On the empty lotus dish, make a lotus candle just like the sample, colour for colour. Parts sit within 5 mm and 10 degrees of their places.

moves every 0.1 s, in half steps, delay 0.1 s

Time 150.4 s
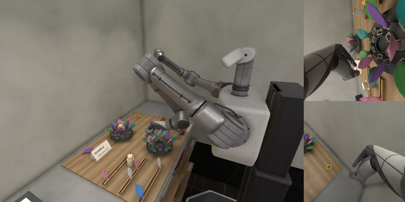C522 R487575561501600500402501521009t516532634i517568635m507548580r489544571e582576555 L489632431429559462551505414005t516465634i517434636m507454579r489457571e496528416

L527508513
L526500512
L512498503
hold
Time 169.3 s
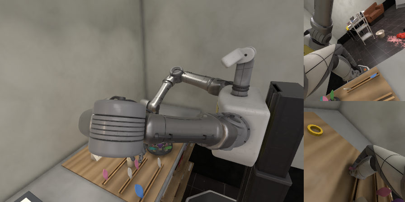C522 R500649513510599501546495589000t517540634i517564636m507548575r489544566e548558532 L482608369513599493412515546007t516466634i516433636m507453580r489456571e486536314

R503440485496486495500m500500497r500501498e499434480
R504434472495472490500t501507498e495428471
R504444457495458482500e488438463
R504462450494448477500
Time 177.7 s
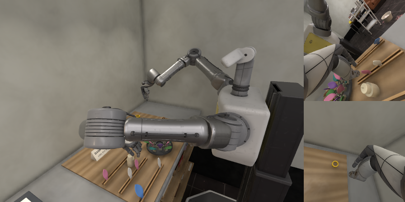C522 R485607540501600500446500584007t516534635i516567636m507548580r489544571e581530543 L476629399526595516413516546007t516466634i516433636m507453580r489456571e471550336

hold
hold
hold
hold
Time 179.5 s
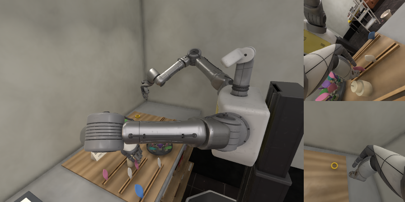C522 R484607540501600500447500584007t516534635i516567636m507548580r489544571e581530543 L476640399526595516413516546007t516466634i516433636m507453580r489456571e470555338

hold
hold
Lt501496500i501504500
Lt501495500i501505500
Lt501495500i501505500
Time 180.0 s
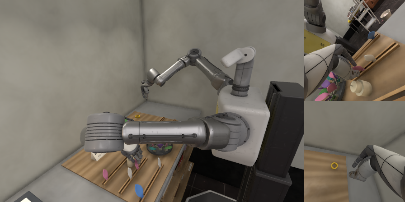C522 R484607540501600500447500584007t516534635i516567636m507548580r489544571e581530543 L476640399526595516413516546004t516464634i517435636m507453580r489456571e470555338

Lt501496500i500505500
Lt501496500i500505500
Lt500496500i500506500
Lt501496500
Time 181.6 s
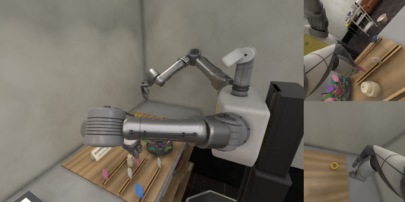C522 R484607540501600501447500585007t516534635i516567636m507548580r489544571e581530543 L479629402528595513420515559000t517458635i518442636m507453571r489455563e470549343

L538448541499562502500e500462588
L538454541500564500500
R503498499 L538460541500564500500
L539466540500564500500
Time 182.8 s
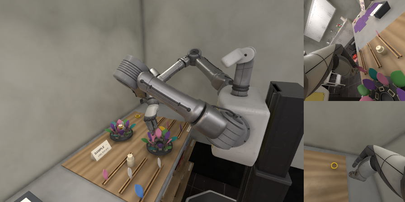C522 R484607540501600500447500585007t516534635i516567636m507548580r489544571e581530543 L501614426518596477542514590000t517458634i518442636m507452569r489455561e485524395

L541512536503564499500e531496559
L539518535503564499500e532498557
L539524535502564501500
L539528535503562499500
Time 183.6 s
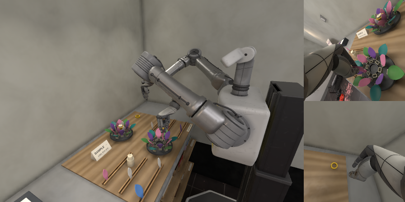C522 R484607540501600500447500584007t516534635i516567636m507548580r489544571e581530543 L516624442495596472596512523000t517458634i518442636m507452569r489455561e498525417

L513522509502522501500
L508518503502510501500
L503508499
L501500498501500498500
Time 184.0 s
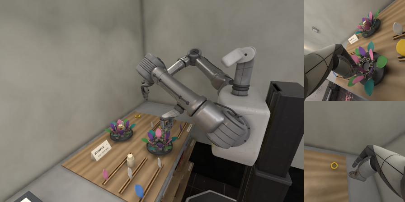C522 R484607540501600500447500584007t516534635i516567636m507548580r489544571e581530543 L518629444490596474599513509000t517458634i518442636m507452569r489455561e500527420

hold
hold
L502506494502504504500
L502510494505506508500
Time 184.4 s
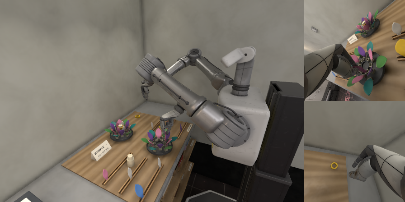C522 R484607540501600500447500584007t516534635i516567636m507548580r489544571e581530543 L518629444491596474599512509000t517458634i518442636m507452569r489455561e500527420

L502512494505504508500
L502512497
L501514498
L499514497
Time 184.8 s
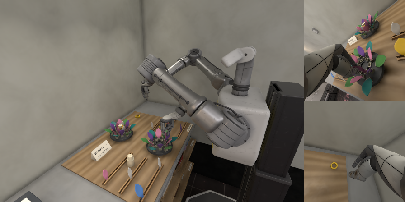C522 R484607540500600500447500585007t516534635i516567636m507548580r489544571e581530543 L518632444486596476598516507000t517458634i518442636m507452569r489455561e501529423

L499512497e503508507
L501512496t501494499i502509497
hold
hold
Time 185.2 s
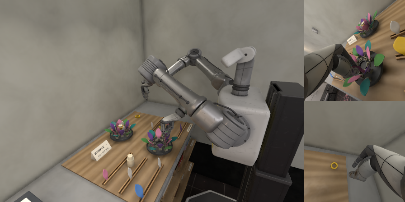C522 R484607540500600500447500584007t516534635i516567636m507548580r489544571e581530543 L518634444486596476598516507000t517458634i518442636m507452569r489455561e502530424

hold
L499496497
L499488497
L501482496
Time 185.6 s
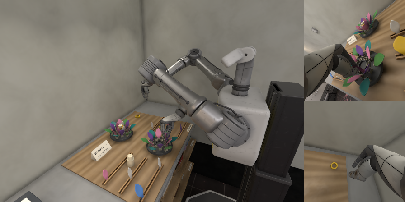C522 R484607540501600500447500584007t516534635i516567636m507548580r489544571e581530543 L518633444486596476598516507000t517458635i519443636m507452569r489455561e501529423

L502478497
L501484498
L501492498
Lt502492498i500508497
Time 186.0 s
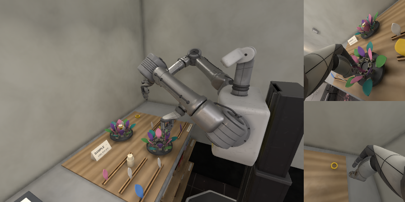C522 R484607540500600500447500584007t516534635i516567636m507548580r489544571e581530543 L518630444486596476598516507000t517458635i519443636m507452569r489455561e501527422

hold
hold
hold
L501500496
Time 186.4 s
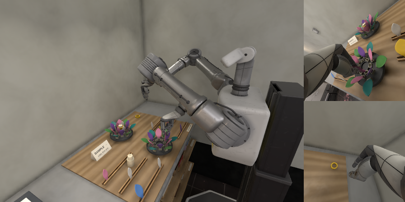C522 R484607540501600500447500585007t516534635i516567636m507548580r489544571e581530543 L518630444486596476598516507000t517458635i518442636m507452569r489455561e501527422

L499500494
hold
hold
hold
L502502501496492502500
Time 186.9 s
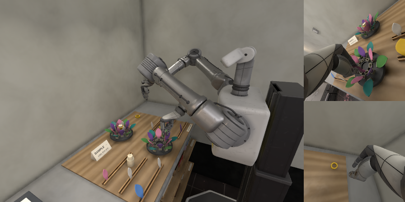C522 R484607540501600500447500584007t516534635i516567636m507548580r489544571e581530543 L518630443486596476598516507000t517458635i518442636m507452569r489455561e501527421

L501504503493484503500
L501508503496486502500
L500508500
L501510498
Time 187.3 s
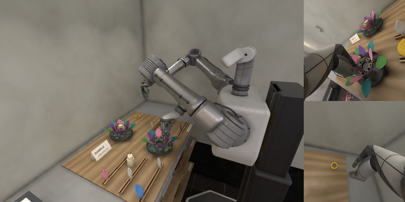C522 R484607540501600500447500585007t516534635i516567636m507548580r489544571e581530543 L518631444487595472597517515000t517458635i518442636m507452569r489455561e502529424

L502512497
L502516497
L501516498
L501512498
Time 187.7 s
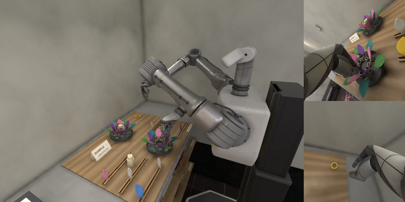C522 R484607540500600500447500584007t516534635i516567636m507548580r489544571e581530543 L518634444487595472597517515000t517458635i518442636m507452569r489455561e502532425

L499508497
L501504496
hold
hold
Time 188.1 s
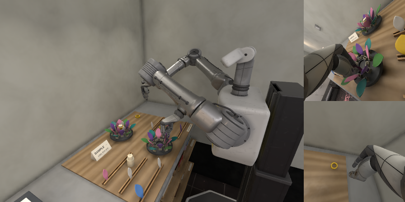C522 R484607540501600500447500584007t516534635i516567636m507548580r489544571e581530543 L518636444487595472597517515000t517458635i518442636m507452569r489455561e502533426

hold
L501500498498500499500t501496499i501504499
Lt500499500i500501500
Lt500501500i500499500
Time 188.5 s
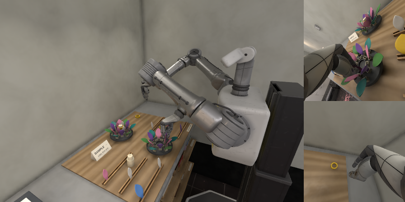C522 R484607540501600500447500584007t516534635i516567636m507548580r489544571e581530543 L518636444488595472597517514000t517458635i518441636m507452569r489455561e502533426

L501498498502500501500
L501496498t500501500i500499500
L501490498t500501500i500499500
L503482499t499505499i499495499m500500501
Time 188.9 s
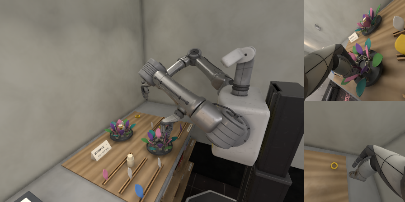C522 R484607540501600500447500584007t516534635i516567636m507548580r489544571e581530543 L518636444487595472597517515000t517460635i518440636m507452569r489455561e502533426

L503476502i499494499m500502504r500501505
L504472505m500502505r500501506
L504470505t500501500m500502505r500501506
L503480502m500501504r500501505
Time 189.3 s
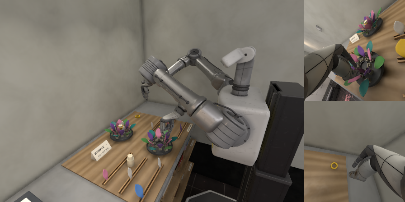C522 R484607540501600500447500584007t516534635i516567636m507548580r489544571e581530543 L518630446487595472597517515004t516465634i517435635m507454575r489456567e502529424

L501492498m500500502
Lm500500502r500500502
Lm500499502r500500501
L501496496t500502500i500498500
L497488491501502498500m500499502
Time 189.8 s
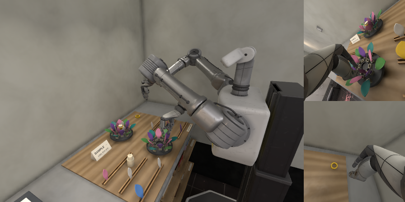C522 R484607540501600500447500584007t516534635i516567636m507548580r489544571e581530543 L518629446487595472597517515005t516465634i517434635m507454578r489457571e502528424

L489482481504506498500m500499502
L466484456506512494500
L443490429508520491500
L428496410510526488500e428470369
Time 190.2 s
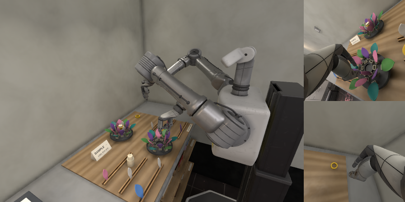C522 R484607540500600500446500584007t516534635i516567636m507548580r489544571e581530543 L512627438489597477599513507008t516466634i517432635m507453580r489457571e495524411

L423498402512528486500e428476343
L423498402511528483500e434482316
L423498402511528483500e448490291
L422500401510528485500e470502272
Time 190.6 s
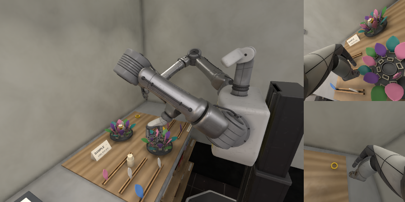C522 R484607540500600500447500584007t516534635i516567636m507548580r489544571e581530543 L496627419497599487599502487008t516466634i517432635m507453580r489457571e482519374

L422500401508528484500e499514258
L420500402507528483500
L421498405507528483500
L425500410505526484500
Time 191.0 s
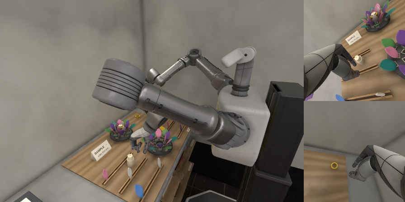C522 R484607540501600500446500584007t516534635i516567636m507548580r489544571e581530543 L480627399507599491594490466008t516466634i517432635m507453580r489457571e487524325

L433502420504524486500e560568343
L453508443504516491500e539560401
L471512467502510494500e518542450
L489508488
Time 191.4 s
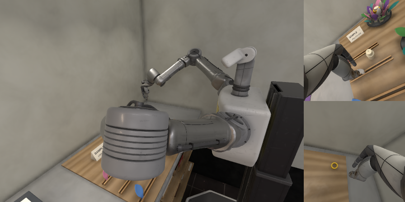C522 R484607540501600501447500584007t516534635i516567636m507548580r489544571e581530543 L470629386514599493588484454008t516466634i517432635m507453580r489457571e496535301

hold
hold
hold
hold
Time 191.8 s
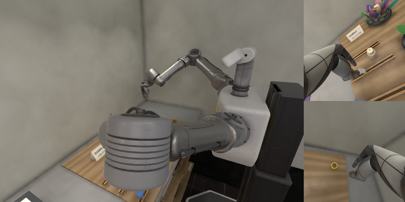C522 R484607540501600500446500584007t516534635i516567636m507548580r489544571e581530543 L469630386514599492587484454008t516466634i517432635m507453580r489457571e496536300

hold
L503498502
L505498503
hold
hold
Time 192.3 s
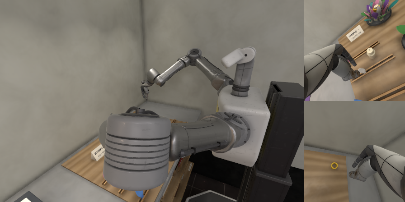C522 R484607540501600500447500584007t516534635i516567636m507548580r489544571e581530543 L469630386514599492587484454008t516466634i517432635m507453580r489457571e496536301

hold
L502520501
L501540503498500499500
L501546503
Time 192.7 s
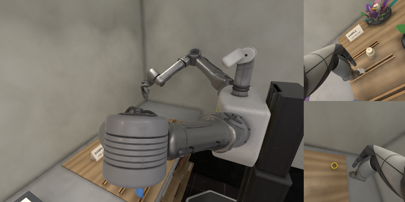C522 R484607540501600501447500585007t516534635i516567636m507548580r489544571e581530543 L469634386515599492587483454008t516466634i517432635m507453580r489457571e494537303

L502540501
L503528499
L504514498
L503504499
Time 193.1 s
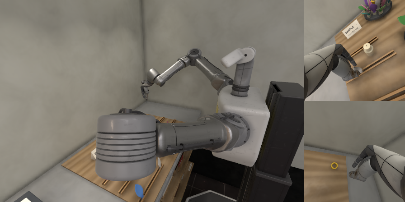C522 R484607540501600501447500584007t516534635i516567636m507548580r489544571e581530543 L469640387515599492587483454008t516466634i517432635m507453580r489457571e491539306

hold
hold
hold
Lt501497500i500503500
Lt501495500i500504500
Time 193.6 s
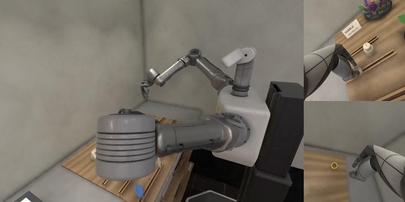C522 R484607540501600500447500584007t516534635i516567636m507548580r489544571e581530543 L469640387515599492587483454007t516466634i517433635m507453580r489457571e491539306

Li500505500
Lt501496500i501505500
Lt501496500i501505500
Li501505500
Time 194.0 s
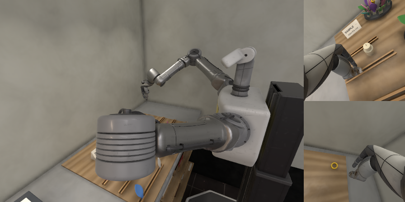C522 R484607540501600500447500584007t516534635i516567636m507548580r489544571e581530543 L469640387515599492587483454000t517460634i518439636m507453580r489457571e491539306

Lt500496500i500505500
Lt500501500
Lt500496498i500505498m500500499r500500499
Lt500493497i501506497m500500496r500500497
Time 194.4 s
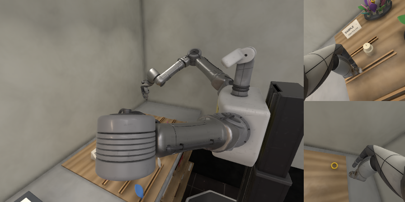C522 R484607540501600500447500584007t516534635i516567636m507548580r489544571e581530543 L469640387515599492587483454000t517460634i518443636m507453580r489457571e491539306

Lt501492498
Lt501492498i501506498m500500497r500500497
L503492499t500492498m500500497r500500497
L503482499t500493498i501507498m500500497r500500497
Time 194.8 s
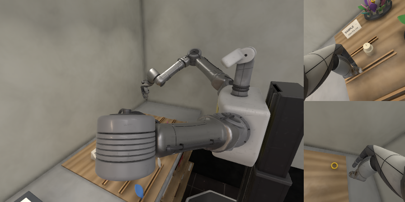C522 R484607540501600500447500584007t516534635i516567636m507548580r489544571e581530543 L469640387515599492587483454000t517458634i518442636m507453575r489456567e491539306

L503472499
L503464499t500494498m500500497r500499497
L502462501
L502468501
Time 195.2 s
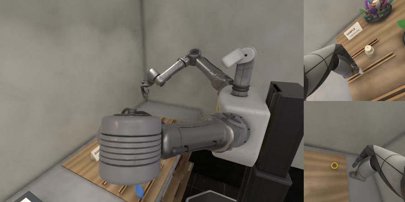C522 R484607540501600500447500584007t516534635i516567636m507548580r489544571e581530543 L469634387515599492587483454000t517458634i518442636m507453572r489456563e494537303

L500478500t500493498m500499498r500499499
hold
L503496499
hold
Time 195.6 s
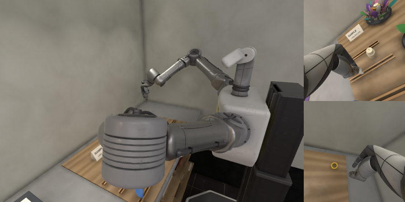C522 R484607540501600500447500585007t516534635i516567636m507548580r489544571e581530543 L469631387515599492587483454000t517458634i518442636m507452570r489455562e495537302

hold
L505494503500494500500t500493498i501508497
L509488508502486501500t500494498e492488516
L516480515502476501500t500493498e487480527
L523470523501464503500t500493498i501507498e480474542
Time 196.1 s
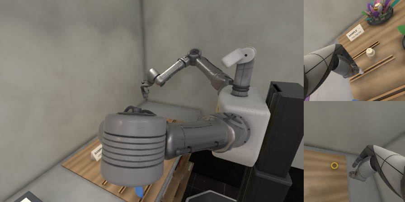C522 R484607540501600501447500585007t516534635i516567636m507548580r489544571e581530543 L470630388515599494590484460000t517458634i518442635m507452570r489455562e494535304

L531462530501452503500t500493498e474466562
L536456536501444503500t500493498
L540456538499440502500t500493498
L540460541498438503500t500493498
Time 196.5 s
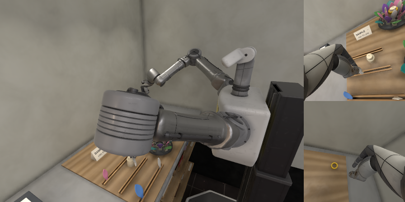C522 R484607540501600501447500585007t516534635i516567636m507548580r489544571e581530543 L476622394515599500599485494000t517458634i518442636m507452570r489455562e489527317

L540466541498438503500t500493498
L541472539498438503500t500493498e477460616
L541478539498436503500t500493498e483466618
L540484541498436503500t499493498e487474615
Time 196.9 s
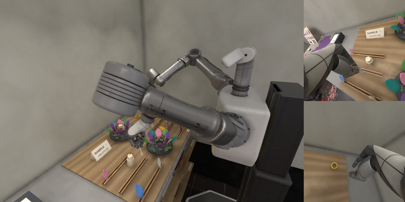C522 R484607540501600501447500585007t516534635i516567636m507548580r489544571e581530543 L484616402511599505592488537000t517458634i518442636m507452570r489455562e484519340

L540490541499438502500t499494498e490486610
L540492541497438501500t499494498e493492603
L541498539497438501500t499493498e496500598
L541502539497436501500t499493498e499506590
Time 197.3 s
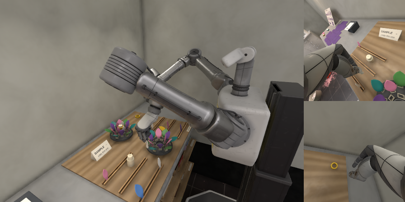C522 R484607540501600500447500585007t516534635i516567636m507548580r489544571e581530543 L492614411506600508567490574000t517458634i518442636m507452570r489455562e483516361

L541506539497436501500t499493498e498510583
L539508540497438501500t499493498
L539512540497438501500t499493498
L539518540498438499500t499493498
